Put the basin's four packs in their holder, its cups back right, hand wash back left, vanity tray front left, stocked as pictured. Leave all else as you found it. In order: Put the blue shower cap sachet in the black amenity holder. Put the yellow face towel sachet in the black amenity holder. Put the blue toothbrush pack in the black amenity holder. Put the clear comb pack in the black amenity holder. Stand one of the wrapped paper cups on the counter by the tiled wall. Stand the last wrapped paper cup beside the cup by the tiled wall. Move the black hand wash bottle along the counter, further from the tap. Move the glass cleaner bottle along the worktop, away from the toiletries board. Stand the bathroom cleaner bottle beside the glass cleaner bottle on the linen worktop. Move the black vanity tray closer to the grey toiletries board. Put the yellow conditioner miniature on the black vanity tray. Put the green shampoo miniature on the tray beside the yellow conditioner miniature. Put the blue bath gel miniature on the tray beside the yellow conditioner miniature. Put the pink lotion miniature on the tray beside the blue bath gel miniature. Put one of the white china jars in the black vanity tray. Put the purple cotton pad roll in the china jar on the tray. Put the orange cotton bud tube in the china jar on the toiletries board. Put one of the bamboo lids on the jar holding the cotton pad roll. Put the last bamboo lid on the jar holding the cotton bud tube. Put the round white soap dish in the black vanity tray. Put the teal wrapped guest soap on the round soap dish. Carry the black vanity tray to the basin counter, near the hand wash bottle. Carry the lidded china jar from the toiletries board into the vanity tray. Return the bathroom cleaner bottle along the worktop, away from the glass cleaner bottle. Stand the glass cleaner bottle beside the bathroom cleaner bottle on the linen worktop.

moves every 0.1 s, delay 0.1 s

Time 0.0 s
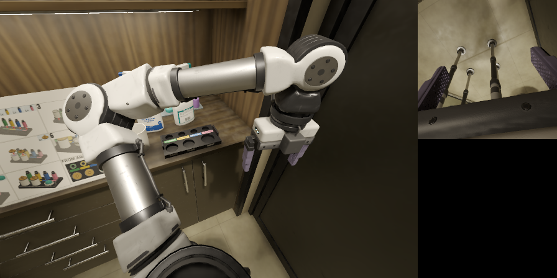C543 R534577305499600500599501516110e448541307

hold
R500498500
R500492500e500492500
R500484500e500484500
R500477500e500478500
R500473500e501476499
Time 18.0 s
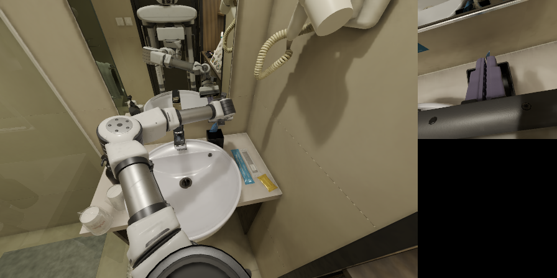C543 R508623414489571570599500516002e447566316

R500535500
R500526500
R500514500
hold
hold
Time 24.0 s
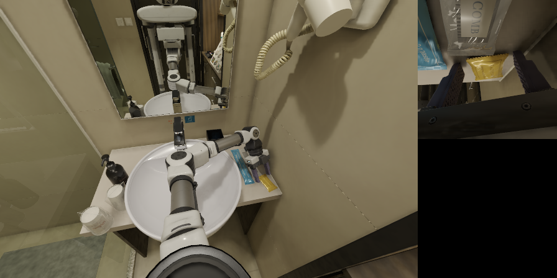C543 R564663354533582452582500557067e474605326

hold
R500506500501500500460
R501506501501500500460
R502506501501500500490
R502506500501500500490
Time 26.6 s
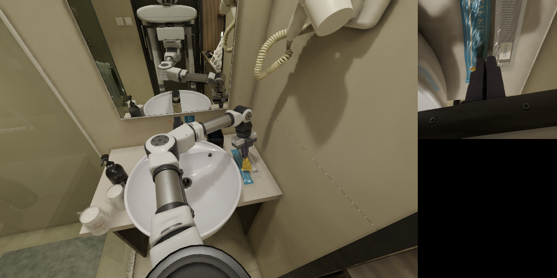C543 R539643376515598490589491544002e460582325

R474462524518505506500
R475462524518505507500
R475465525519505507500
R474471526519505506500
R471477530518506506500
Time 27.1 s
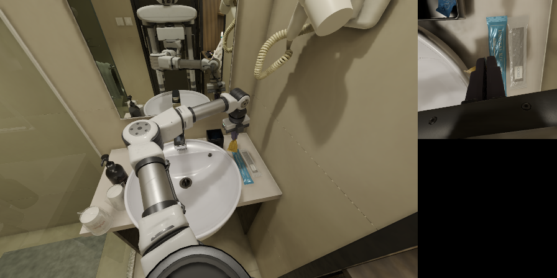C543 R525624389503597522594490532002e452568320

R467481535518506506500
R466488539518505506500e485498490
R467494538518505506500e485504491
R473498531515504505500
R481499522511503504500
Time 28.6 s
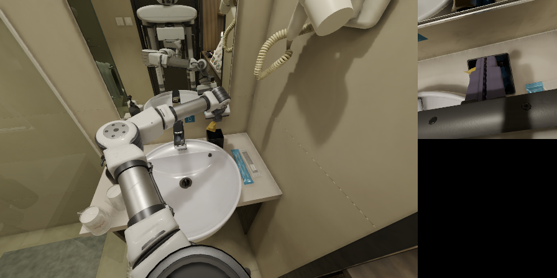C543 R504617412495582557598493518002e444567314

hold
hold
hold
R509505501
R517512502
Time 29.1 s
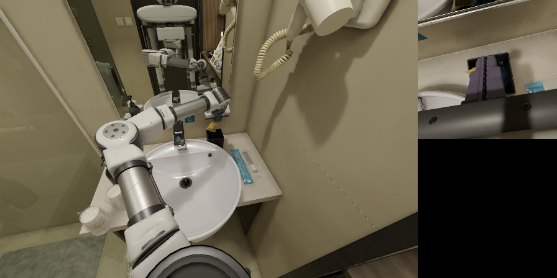C543 R505618412495582557598493518002e445567315

R514526502501501500500
R505536501
R500535501
R500526500500500500500
R501514500
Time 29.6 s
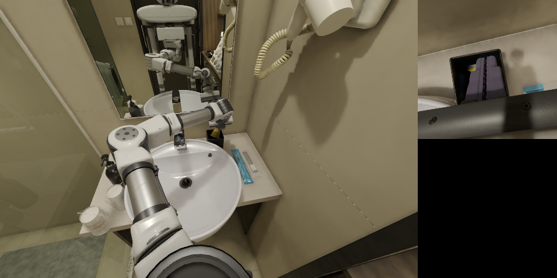C543 R509633412495581558598493517002e447574317

R501505500
hold
hold
hold
hold
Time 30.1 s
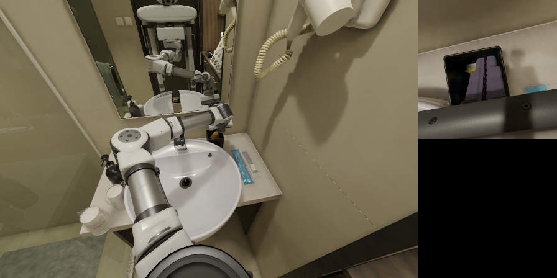C543 R509634413495582558598493518002e447575317

R499499500
hold
hold
hold
hold
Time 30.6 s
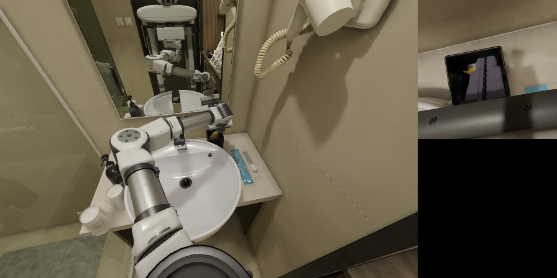C543 R509634413495582558598493518002e447575317

hold
hold
hold
R500500500500500500540
R500500500500500500540
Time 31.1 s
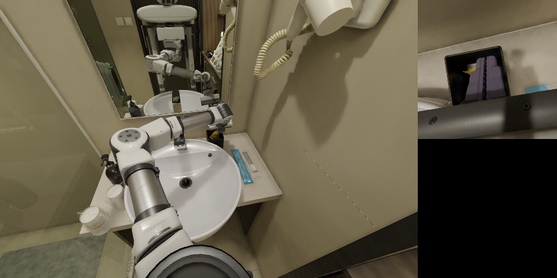C543 R509634413495582558598493518002e447575317

R500500500500500500540
R500500500500500500540
R500500500500500500540
R500500500500500500534
hold
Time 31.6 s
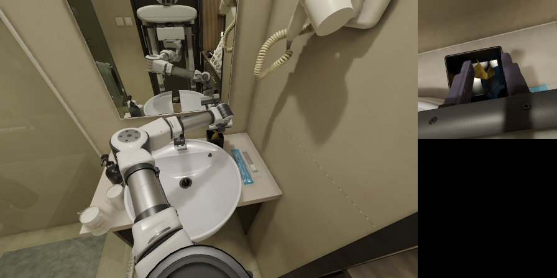C543 R509634413495582558598494518042e447575317

hold
hold
hold
hold
R500497498497500500500
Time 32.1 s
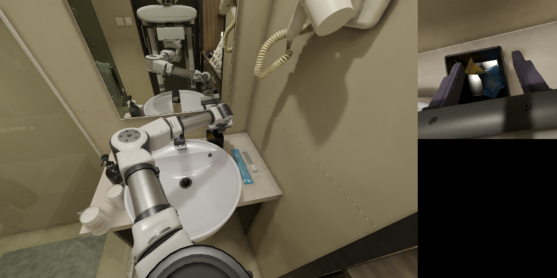C543 R509634413495582558598493518064e447575317

R502494496494500499500
R510496492490499498500
R518502487485499497500
R527502484481499497500
R532499483480498497497
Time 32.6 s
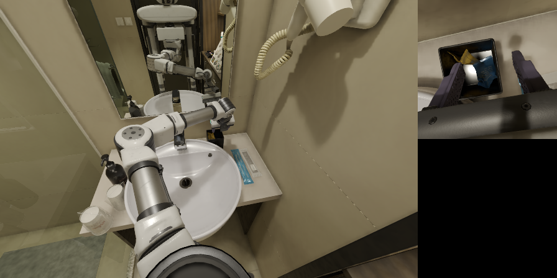C543 R515633407498592539598494520064e453574321

R536497482481498497500
R537499480481499497500
R532506479481499497500
R523515479481498497500
R512524480481498497500
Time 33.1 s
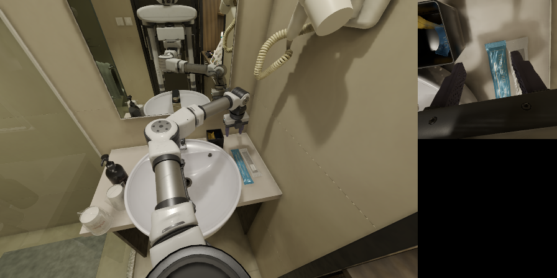C543 R531634398502600508597496524061e470576328

R505531480481499497500
R501537480482499497500
R499541480482499497500
R498536483485499498500
R499527487488499499500
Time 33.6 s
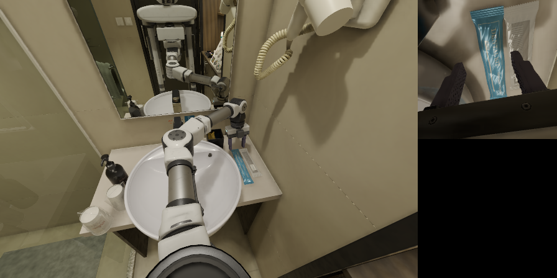C543 R533652388508597475596499528061e477589330

R499514493494499499500
hold
R499500500500500500500
hold
hold
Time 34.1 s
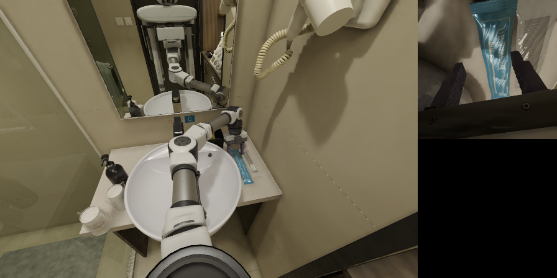C543 R533657385510594468596500528061e478592330

hold
hold
hold
hold
hold
hold
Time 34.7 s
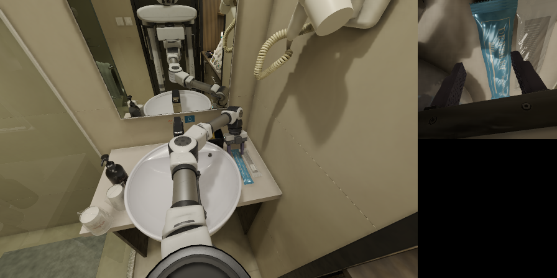C543 R533657385510594468596500528061e478592330

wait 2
R507503496500504500500
R513506493500507500500
R513508493500507500500
R507507496500506500500
R503504498
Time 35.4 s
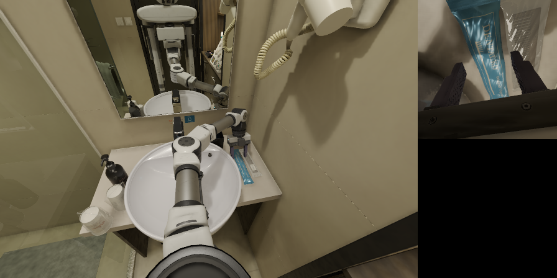C543 R538660383506594467598500518061e481593330

hold
hold
R500504500
R500508500
R500510500
R500508500
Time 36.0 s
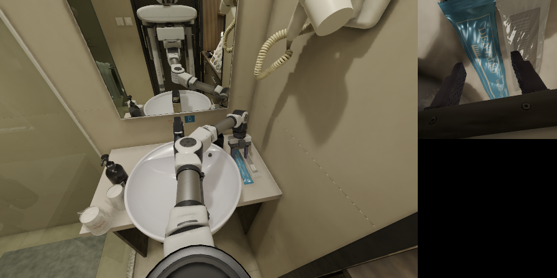C543 R538662383507594467598499518061e482594330

R499509500499500501482
R499509500499500501500
hold
hold
hold
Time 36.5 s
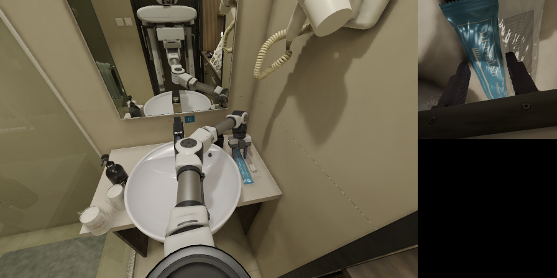C543 R539662383509594467598497518047e482594330

hold
hold
hold
R494494501500500504500
R492479504502500504500
R492460510505500502500
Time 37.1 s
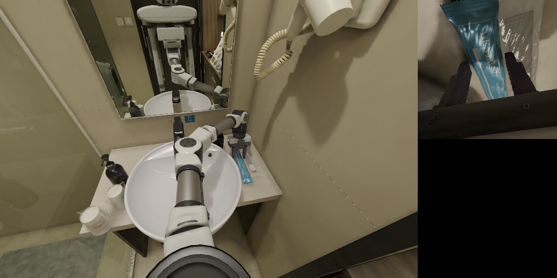C543 R537657384506595469598500518046e481592330

R490449515508500501500
R489445518509500501500
R488446519508500502500
R489446519508500502500
R489446519509500501500
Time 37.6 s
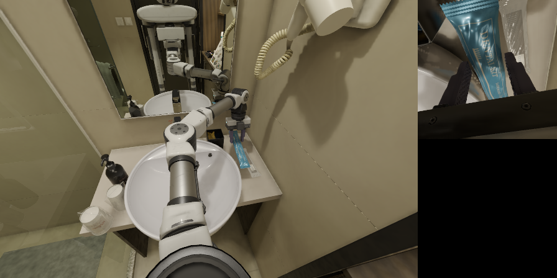C543 R531631393503598482598500518046e477576330

R487446519510500501500
R486447519510500502500
R483450520512500502500
R481454519515501502500
R479461518517501503500
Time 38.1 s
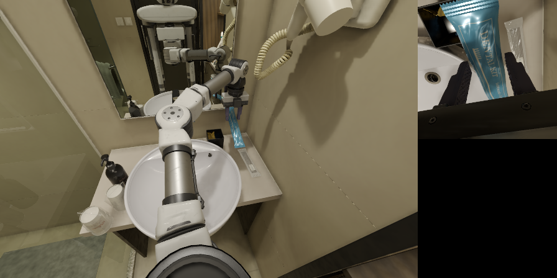C543 R522602404500600507599499517046e474561327

R478468516519500503500
R477475515520500503500
R477479513520500503500
R479483512519501503500e470494485
R482486510519501503500
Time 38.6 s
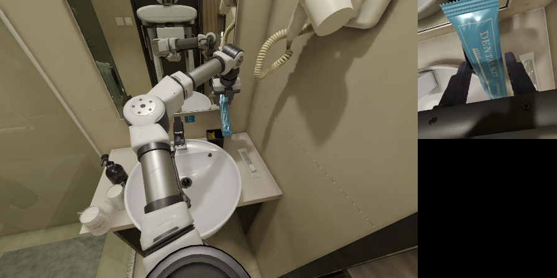C543 R510590411494591541599499516046e459553319

R484492508520500503500
R487496506520500503500
R490500504520500503500
R493504502519501503500
R496508500519501503500
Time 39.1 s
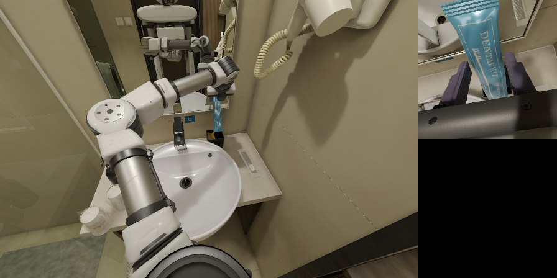C543 R505590413489570570599500516046e446552311

R498512499519500503500
R499514499519500503500
R499518500518501503500
R500527500512501502500
R499537501
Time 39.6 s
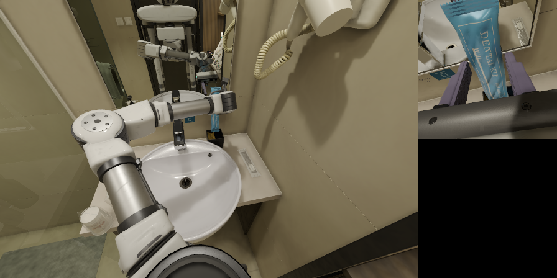C543 R504598413487548587599500515046e440559309

R499544502500500500500e499528507
R499546503498500500500
R500541503497500500500
R500531502
R500517501
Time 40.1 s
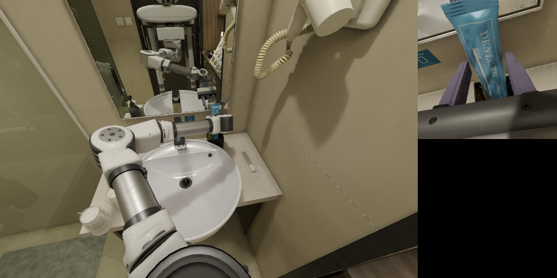C543 R504620414487550586599500515046e440571312

hold
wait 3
R500500500500500500514
hold
hold
hold
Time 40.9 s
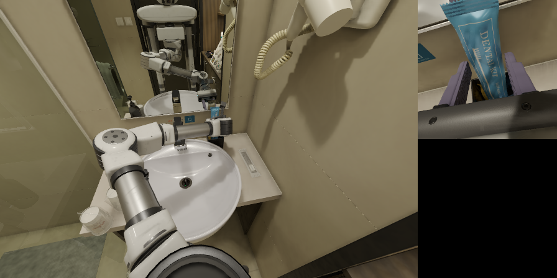C543 R504621414487550586599500515052e441571312

hold
hold
R500498500498500499500
R500495498495499499500
R500496496491499498500
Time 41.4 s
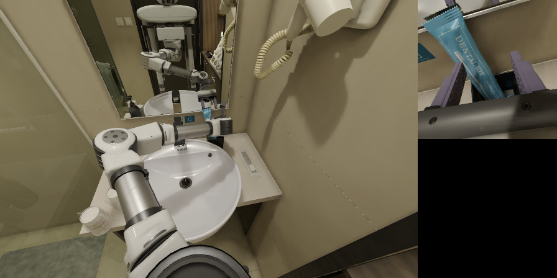C543 R504620414487551585599500515060e441570312

R501502495486499497500
R501507494482499497500
R503511493481499497500
R507512492481499497500
R513513492481499496500
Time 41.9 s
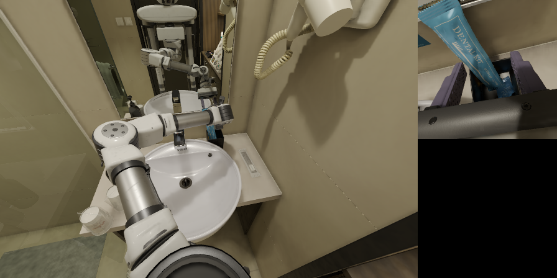C543 R505624410489576564598499518060e444566314

R520514491480499496500
R526515491480499496500
R533515491481499497500
R540515490481499497500
R545516489481499496506e542517520
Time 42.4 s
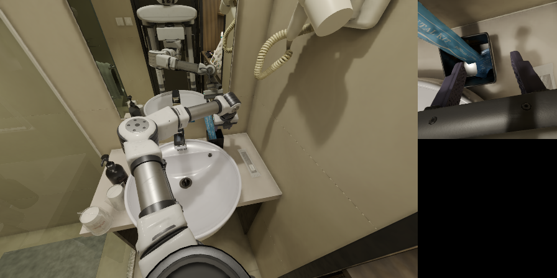C543 R521631406494594534598499520060e459570323

R546517489481499496500
R542518488481499497500
R537517487481499497500
R532521484481499496500
R529527480482499496500
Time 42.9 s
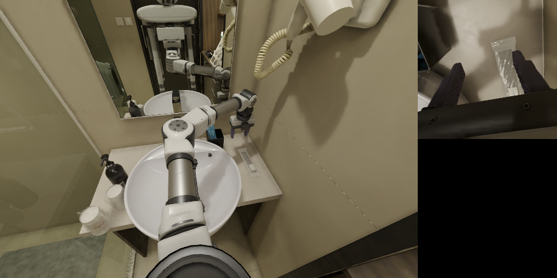C543 R542640399501600499598499522066e482579331

R525531476482499497500
R519533473482499497500
R513530475483499497500
R507524480487500497500
R504515487492500498500
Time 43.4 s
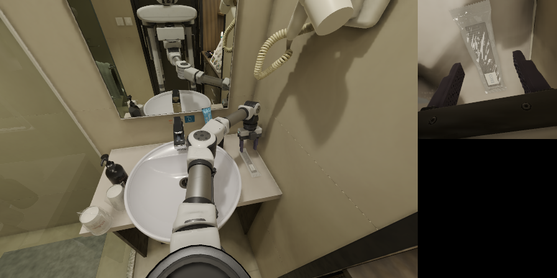C543 R551654387507596471597500523066e495590331

hold
R500501499
hold
hold
R495507499
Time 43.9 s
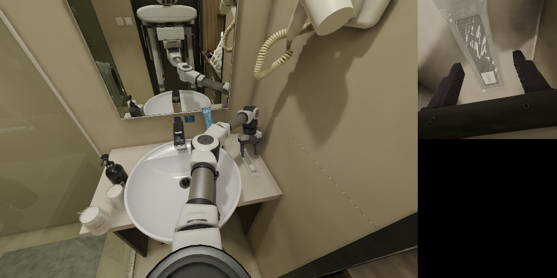C543 R551657385508594467597500523066e495592331

R492514498
R493517498
R497514500
R499509500
R500504500
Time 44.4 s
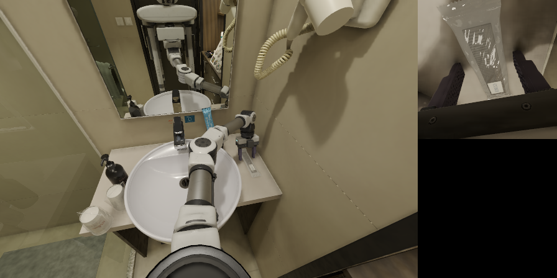C543 R549663385508594467597500523066e493595331

R500504500500500500481
hold
hold
hold
hold
hold
